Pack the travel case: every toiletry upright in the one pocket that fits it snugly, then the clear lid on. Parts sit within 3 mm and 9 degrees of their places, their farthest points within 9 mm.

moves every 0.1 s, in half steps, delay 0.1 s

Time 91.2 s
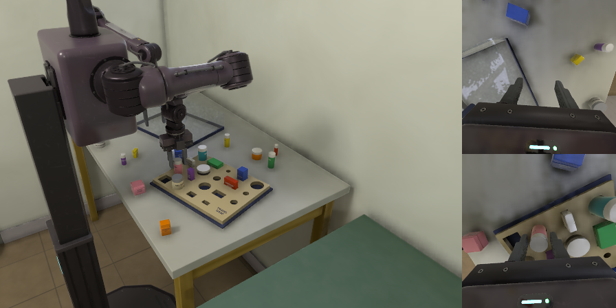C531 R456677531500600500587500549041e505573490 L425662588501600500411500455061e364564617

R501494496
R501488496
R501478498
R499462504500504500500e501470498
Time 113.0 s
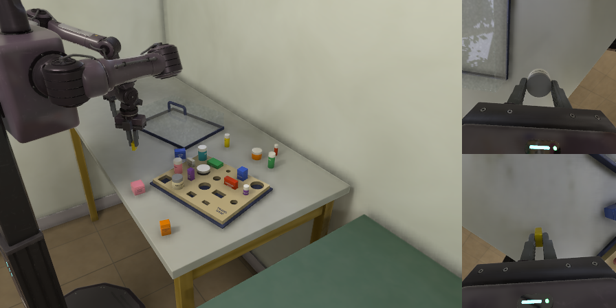C531 R407674565500600500599500488013e453575517 L385661610500600499448499414045e314567614

R502448482500496500500 L590474522502466501500e590478494
R499456483500496500500 L584476520501468498500e589478488
R500466487500496500500 L572484518501472498500e572484486
R499474489e499472496 L556492515501478498500e561498487
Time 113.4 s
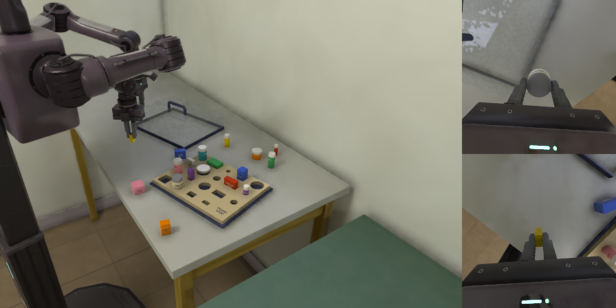C531 R407664562499600500600501491013e456568514 L405656615500600500472500404045e333562613

R499484491500498500500e496472499 L535502508500484500500
R498492493e496480501 L520506503
L507504498501496498500
R499498496 L501500498
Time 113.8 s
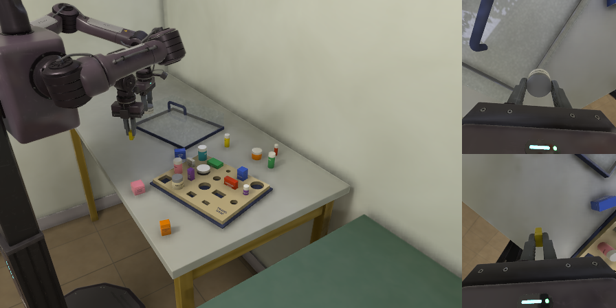C531 R407661561500600500600500493013e456563513 L412657617500600500482500402045e343562611

hold
hold
hold
B501500495
B503500487
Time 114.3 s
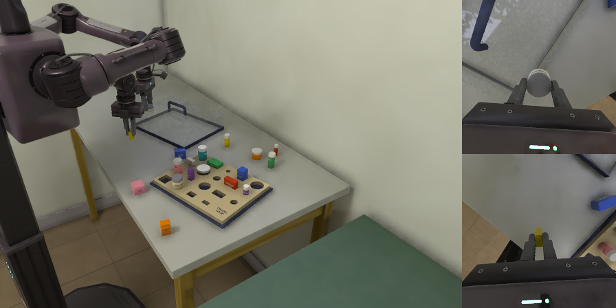C531 R407661560500600500600500493013e456563513 L412657617501600500482500402045e342562611

B506501478
B509501469
B511500460
L501500496501500503500 B513500452
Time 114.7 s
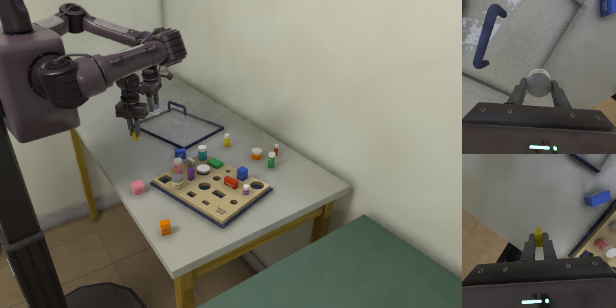C531 R413661558500600500599500486013e459563508 L422657615501600500476500403045e352562613

B515500445
B517500439
B518500433
L499496497 B519501428
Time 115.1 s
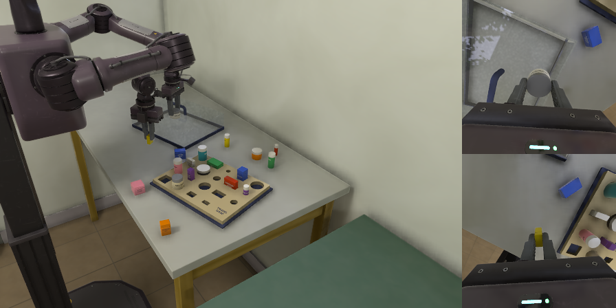C531 R429661552499600500595500470013e465563494 L447658605500600500460500408045e378562615

B520501425
B521500423
B522500422
B522500421
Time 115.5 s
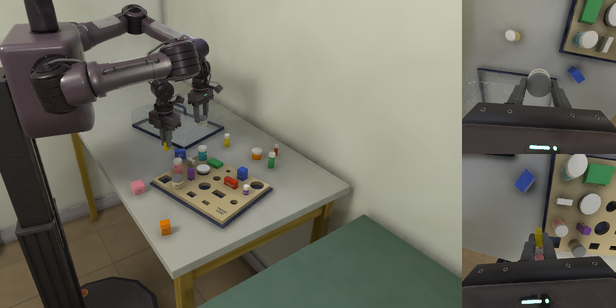C531 R448661538500600500586500449013e470563474 L478657587500600500440500420045e413562611

B521500422
B520500424
B520500427
B519500431
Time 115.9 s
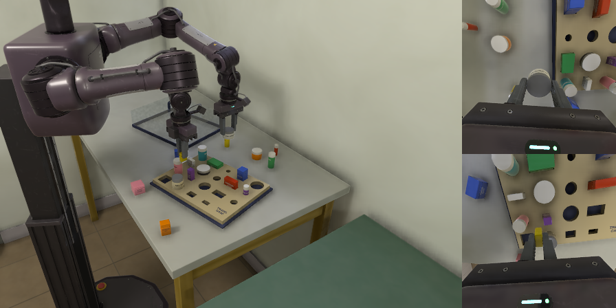C531 R464661519499600500571501429013e470563451 L505658559500600500423500437045e448562599

B517500436
B515500442
B514500449
B512500456
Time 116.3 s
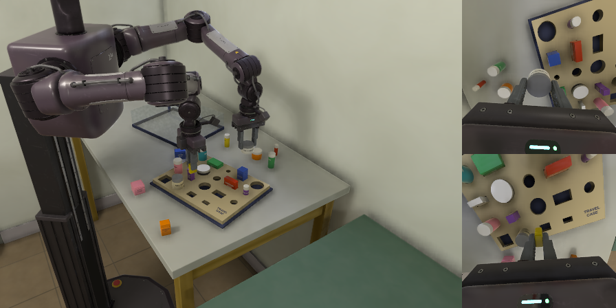C531 R474661501500600500555501417013e466563433 L522657532500600500411500454045e474562583

B510501464
B507501473
B505500482
B503500491
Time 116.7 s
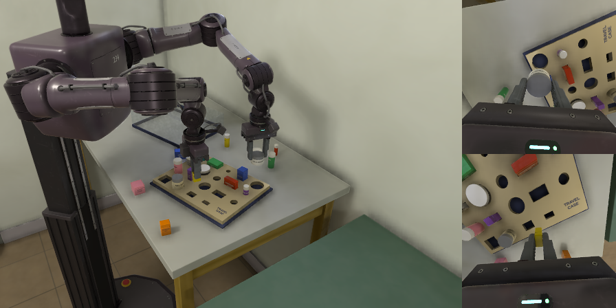C531 R477661490500600501545501411013e462563424 L529657515500600501407500464045e487562571

hold
hold
hold
hold
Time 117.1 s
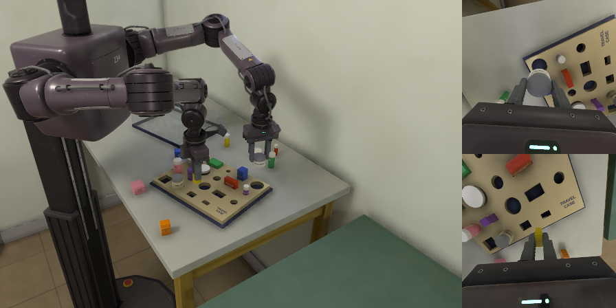C531 R478661488500600500544500410013e461563422 L529657513500600500406500466045e489562569

hold
L497500497
L497510497
L496524499
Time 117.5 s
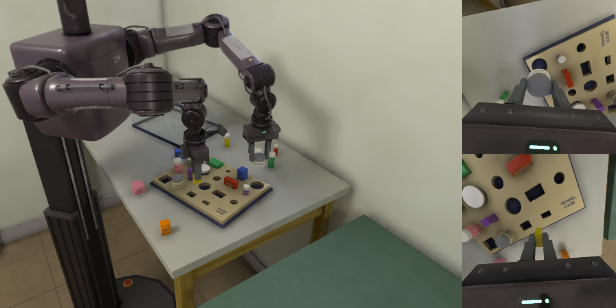C531 R478661488500600500544500410013e461563422 L529657513500600500406500466045e489562569

L496546499
L497564497
L497566497
L497558495
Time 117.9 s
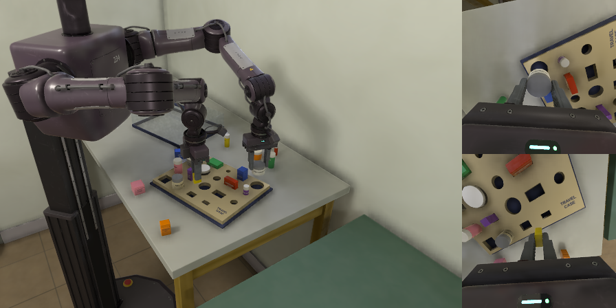C531 R478661488500600500544500410013e461563422 L529667512500600500406500466045e490567567

L497542497
L496524499
L496508499
L496500499
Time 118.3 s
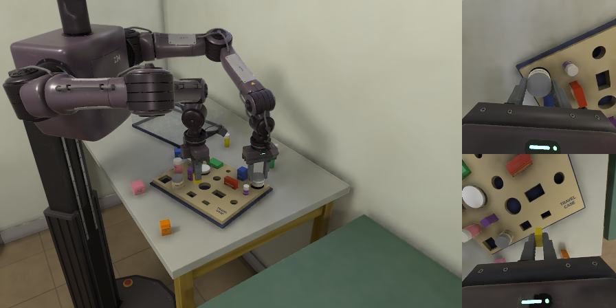C531 R478661488500600500544500410013e461563422 L529678512500600500406500466045e491573565

L496498499500502500500
hold
hold
hold
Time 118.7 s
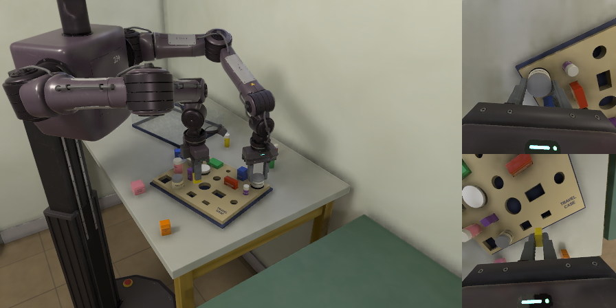C531 R478661488500600500544500410013e461563422 L529678512500600500406500467045e491573565

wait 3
L498500499
L497504501
L496508501
L496512499
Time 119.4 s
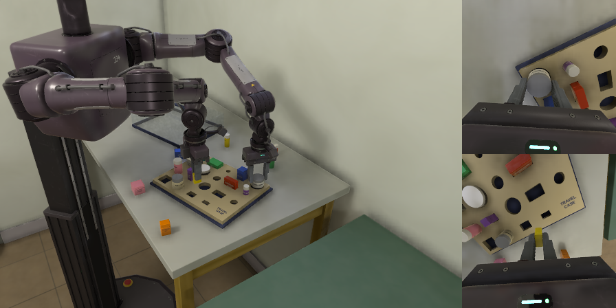C531 R478661488500600500544500410013e461563422 L529679512500600500406500467045e491574565

L496514499
L496516499e503508486
L498518499e503508484
L498516499
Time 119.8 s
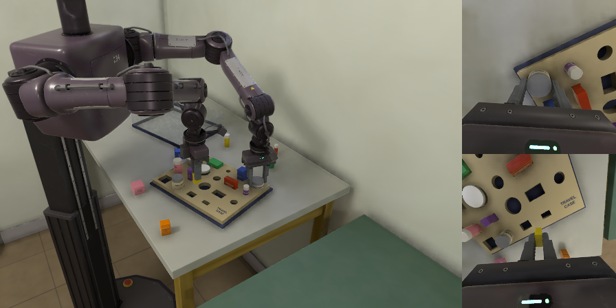C531 R477661488500600500544500410013e461562422 L529682512500600500406500467045e491575564

L498512499
hold
hold
R499500497500494500500 L498504499500500500512
R501502498500488500500
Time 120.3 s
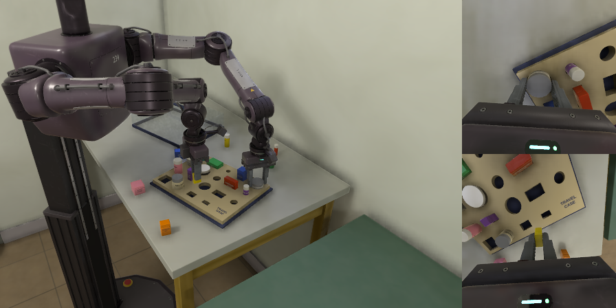C531 R477661488500600500544500410013e461563422 L529683512500600500406500467045e491576563

R501504498500482500500 L498502499
R501504496500474500500
R501504496500468500500 L496496499
R499506497501464498500 L494494498
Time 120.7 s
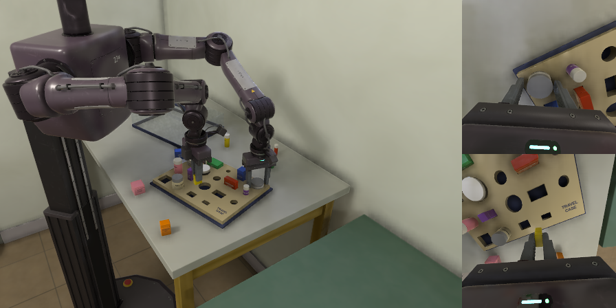C531 R478662488499600500556501417013e461562423 L530684512500600500406500467057e491576563

R501508498501462498500 L496494499
R501508498500464500500 L496494499
R501508496500464500500e501490511 L498486499
R503508497500464500500 L498476499
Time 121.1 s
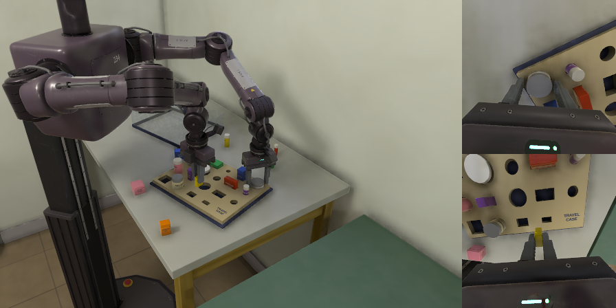C531 R479664488500600500577500436013e462561424 L529683512500600500406500467057e491576563

R503506497500462500500 L494458504
R501506498501462498500 L492444512500500500497
R499508497501464498500 L484442535
R499508497500464500500 L475450561500498500500
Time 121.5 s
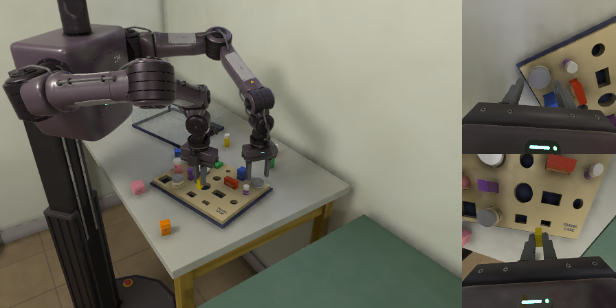C531 R480666488500600500592500461013e462559426 L529675513500600500406500467057e490571567

R503506499500464500500 L470470576e475476568
R503506499500464500500 L468490584
R503508497500464500500 L467498586500500500497
R504508495500462500500e501492511 L467498586
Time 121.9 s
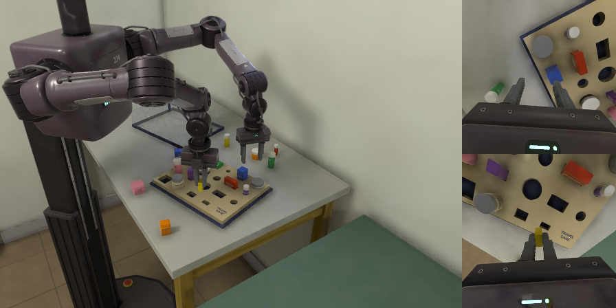C531 R481668487500600500599500489013e462559427 L523668529500600500406500466054e484566584

R502508494501462498500e500488513 L467500586502498501497
R499508496501464498500 L467500586
R499508496500464500500 L465498585500500500497
R501506496500464500500 L467498586500500500500
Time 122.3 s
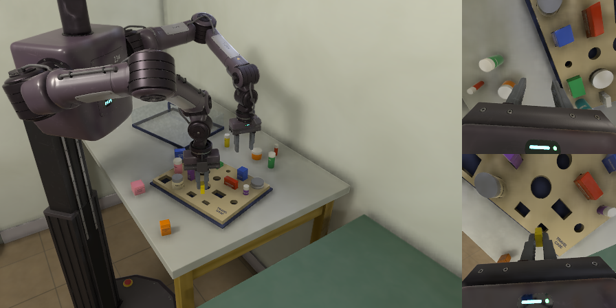C531 R482670487500600500598500518013e462557429 L517668549500600500406500465048e474566600

R503508497500464500500 L467500586502498501497
R503508499500464500500 L467500586
R501510496500464500500 L468498584500500500497
R501510496501462498500 L468500584
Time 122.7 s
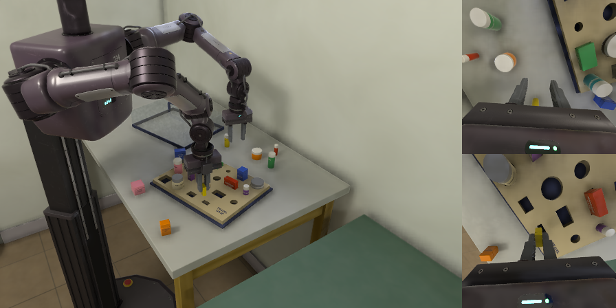C531 R483672487500600500590500545013e462556431 L510668569500600500407500464042e459569614

R501510496501464498500e501494517 L469502580500498500500
R501510496500466500500 L472502571
R501510496500470500500 L476506558
R501510496500478500500 L482512542
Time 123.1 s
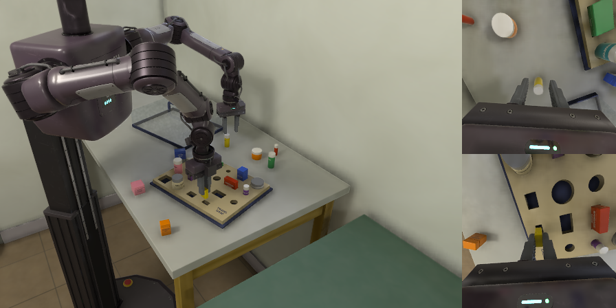C531 R484674486500600500574500568013e462555434 L504669587500600499407500464039e444574622

R501514496500488500500 L488514523
R499518497500494500500 L495514509
hold
R496502499
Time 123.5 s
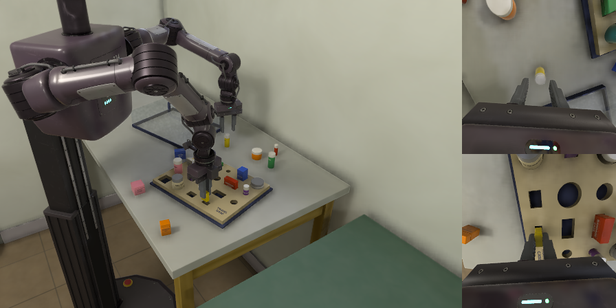C531 R485678486500600500565500576013e463556436 L502672593500600500407500464039e440575623

hold
hold
L496498499
hold
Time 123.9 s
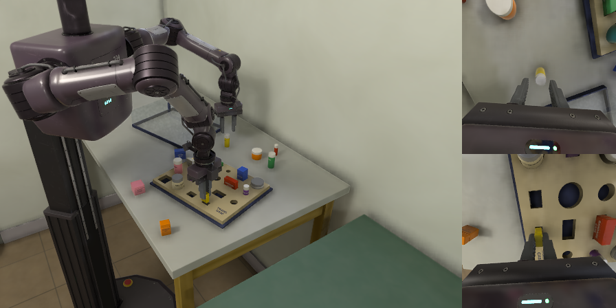C531 R484678486500600500565500576013e463556436 L502672593500600500407500464039e440575623

hold
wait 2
R499498496 L494508498
R502500494e502510494 L492520497
R501502496503498499500e503516492 L492532497
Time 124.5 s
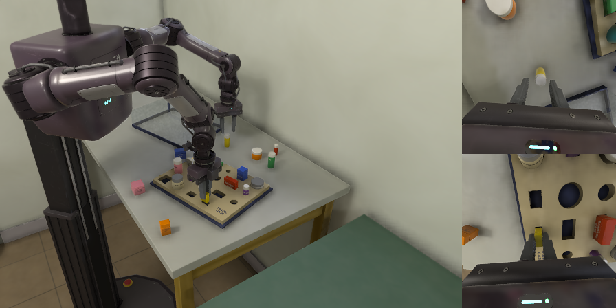C531 R485678486500600500565501576013e463556436 L502673593500600500407500464039e440575623

R499506497e503518492 L497536497502500501479
R498508499500500500500e503516497 L497528497
R498512499 L497514497501500498500
R496516499 L498504499
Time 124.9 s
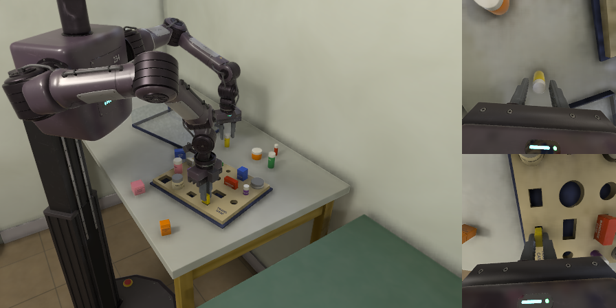C531 R485680485500600500565500576013e463560433 L501681593499600501407499464039e444575622

R497518497 L496500501
R496518499
R499516497
hold
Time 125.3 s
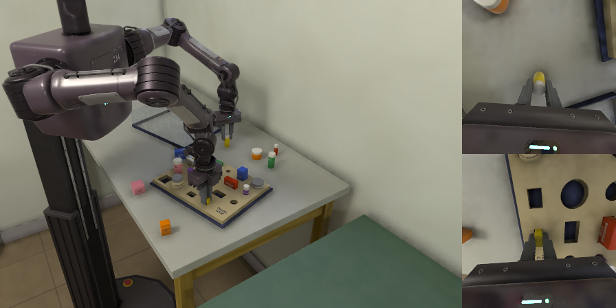C531 R485683486500600500565500576013e464562434 L501682593500600500407500464022e443575622

hold
hold
hold
hold
L501498498
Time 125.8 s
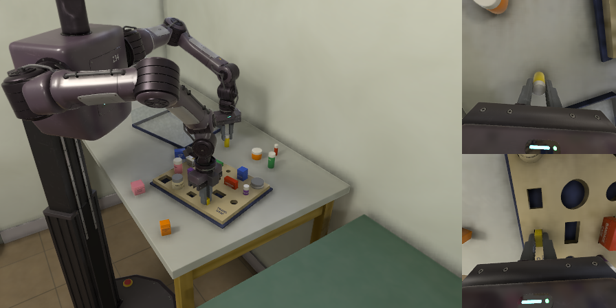C531 R485683486500600500564500576013e464563434 L501682593500600500407500464022e444575622

hold
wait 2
R499508497500500500511 L499486497
R499506497 L500470494
R499504497 L501454479
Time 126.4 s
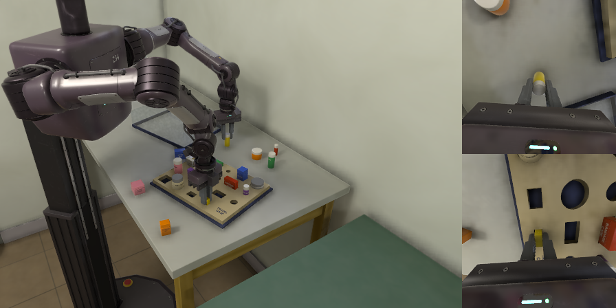C531 R485683486500600500564500577013e464563435 L501680593500600500407500464022e443575622

R499502497 L501444460
L503444435
L504454413
R496496499 L503466402
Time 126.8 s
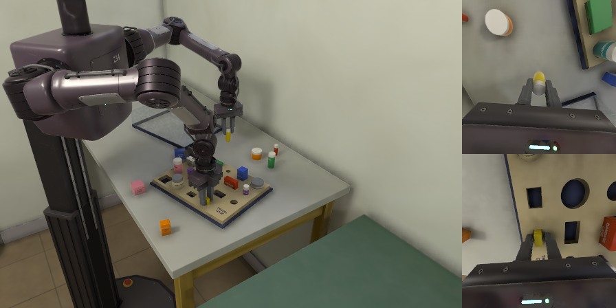C531 R485684486500600500564500576024e464563435 L502669582501600501407501463022e444574622

R494494498 L503476398499502502500
R496488499 L505484398
R496482499 L505490398
R495472496500502500500 L505490398
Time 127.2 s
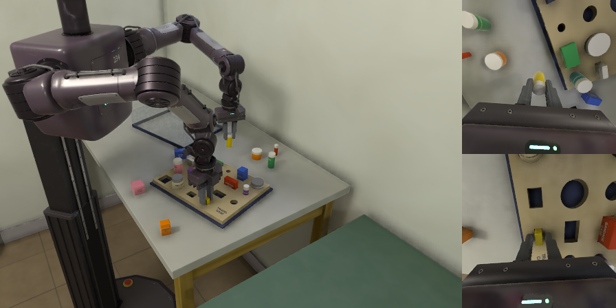C531 R485682485500600500564500576024e464562434 L504664560500600501407500464022e459570614

R489462490500504500500 L505490398
R476458477500510500500 L505490396498502499500
R464460463500518500519 L505490396
R453472451500524500500e482476447 L505490396e560482417
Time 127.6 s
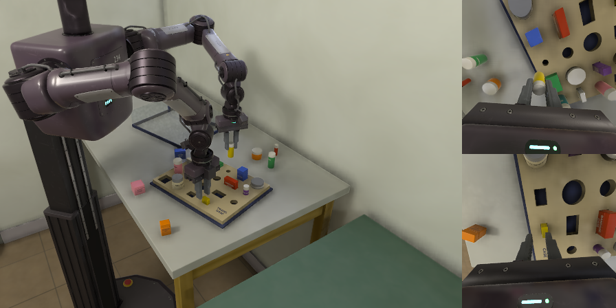C531 R482674482500600500569500572024e462557430 L505662537500600500406500465022e474568601

R449484445500526500500e480482447 L503490398e553478410
R445494444500526500500e480492445 L505488398e545488410
R444500446500526500500e479500442 L507492399
R448504447500526500500e477510442 L507500399500502500500e535494402
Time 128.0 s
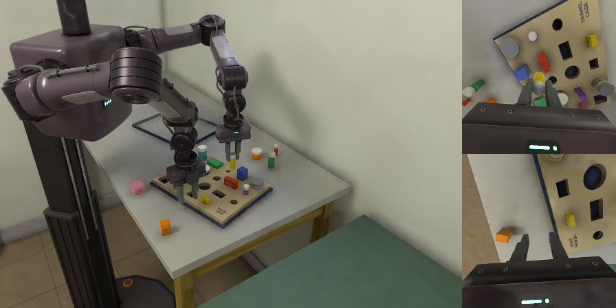C531 R471671470500600500582500557043e457553417 L507660514500600500406500465022e485564582

R451506450500524500500e474528432 L506506401e526490397
R455508453500522500500e472540432 L506518407e518504403
R459510459499520502500e473538442 L504534419e513522416
R468512468499514502500e479528461 L501544446
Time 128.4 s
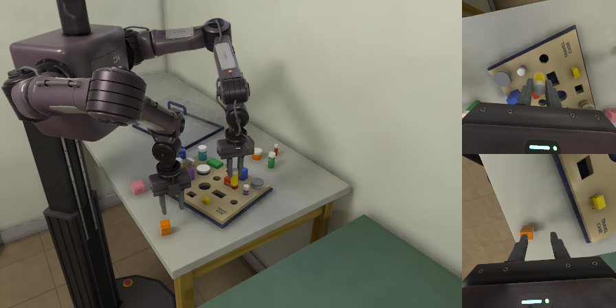C531 R460673459500600500591500541043e451558402 L509664493499600501406500466022e491564560

R477514480500510500500e482528466 L501546473
R486512491498506499500e489528477 L498538493
R492510499498504499500e497524491 L499526504
R496506501 L499512504
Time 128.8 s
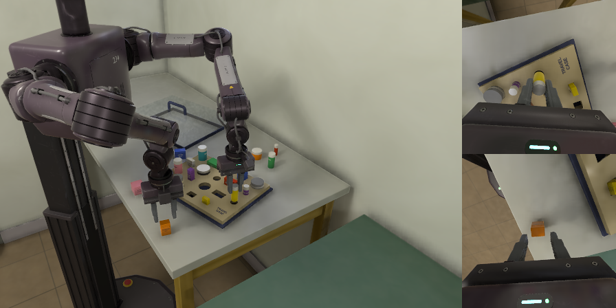C531 R456676455500600500594500535043e447564395 L509673487499600501406500466022e492570551

R497502501500500500500
hold
hold
hold
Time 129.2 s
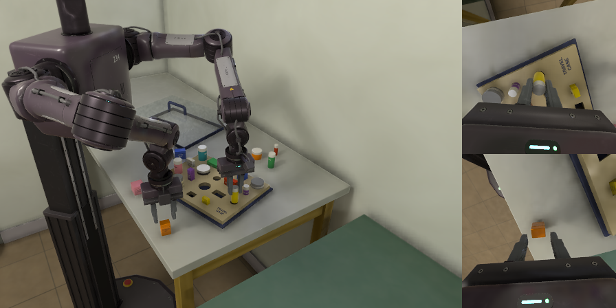C531 R456676455500600500594500534043e447566394 L509674487500600500406500466022e492571550

hold
R499498504 L496500505
hold
hold
L497498503
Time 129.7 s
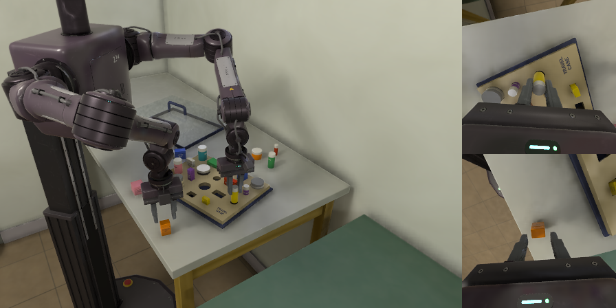C531 R456676455500600500594500534043e447566395 L509674487500600500406500466022e492571551

hold
hold
hold
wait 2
R497510503 L498502499
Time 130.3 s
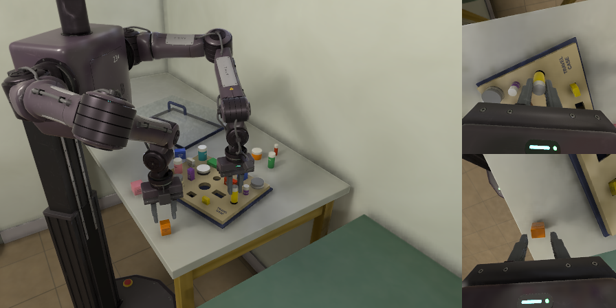C531 R456676455500600500594500534043e447566395 L509674487500600500406500466022e492571551

R495522503 L496506499
R496532501 L496508501
R497536501500500500481 L497510501
R499528502 L499516502
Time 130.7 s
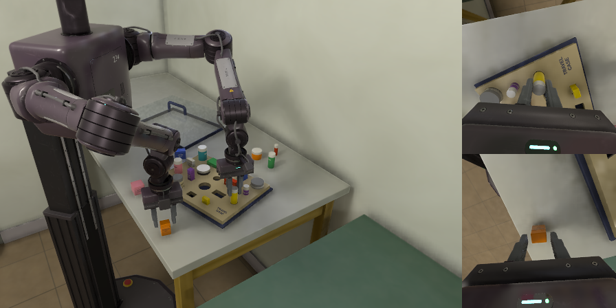C531 R456682455500600500594500534043e448569395 L508676487500600500406500466022e492571550

R497516501 L499518502499500497500
R497506501 L497518501
L497514501
L497508501
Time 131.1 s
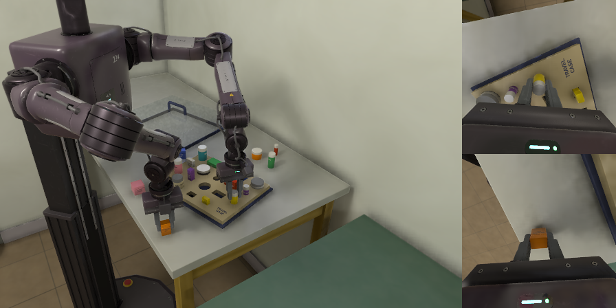C531 R456685456500600500594500534029e449572396 L509679487501600500406501466022e492574550

hold
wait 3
L497508503500500500511
L497506503
L497504503
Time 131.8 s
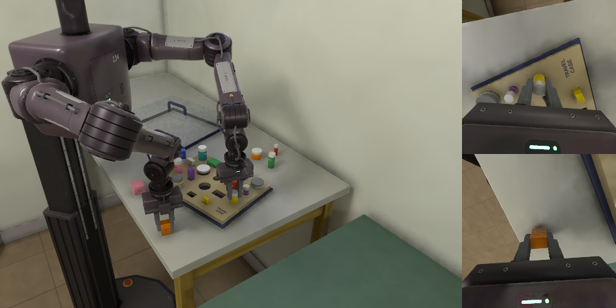C531 R456685456500600500594500534028e449572396 L509679487500600501406501466022e492574549

R499498502 L497502503
R501490504500502500500
R501480511500508500500 L497494501
R503476522500516500500
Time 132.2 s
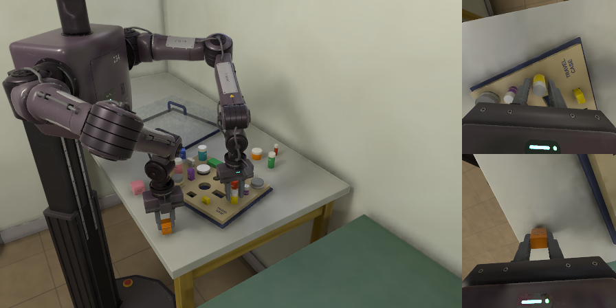C531 R456684456500600500594500533028e449572396 L509680487500600500406500466033e492574550

R509476537500524500500 L497494501
R514480545498530499500 L499484502
R517482550498536499500 L501472504
R516484552500536500500e524500542 L504454514
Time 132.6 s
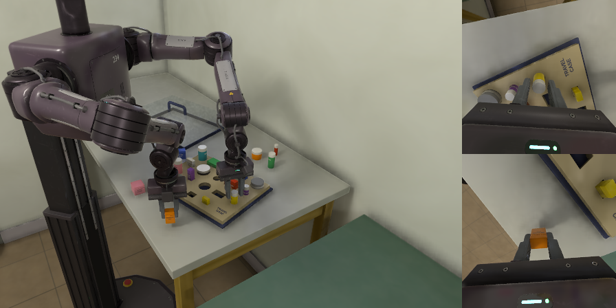C531 R459679464500600500599500513028e452571401 L509677487500600500406501466033e492573550

R516486552500536500500 L509442528500500500496
R516486552500536500500 L523454556e495470545
R514486551500536500500 L537474580e492474561
R517488550501536498500 L543490591e490488560
